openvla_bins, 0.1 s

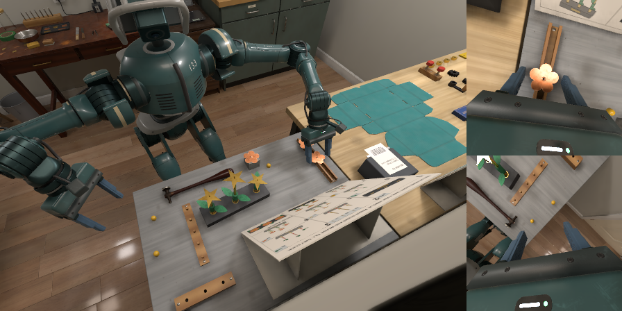R -302 132 541, 37 62 69, -20 78 -59, 74. L 315 2 828, 19 85 49, -91 33 -23, 72. Base. Camera 694, -2 -61 -79

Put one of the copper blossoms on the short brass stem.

128 128 128 128 128 128 172 128 129 129 128 128 128 166 128 128 128
